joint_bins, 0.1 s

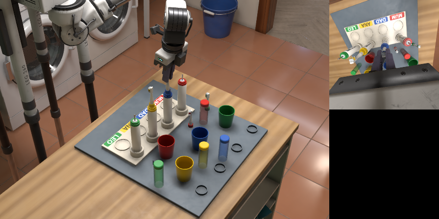R joints -63 112 79 111 59 98 -51, 641 21 235, -15 0 -99, 1 100 0, 10. Torso joints 668. Base. Camera 1347 -955 1151, -45 61 -66, 81 59 -1

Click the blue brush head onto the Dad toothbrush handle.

128 128 128 128 128 128 127 64 128 128 128 128
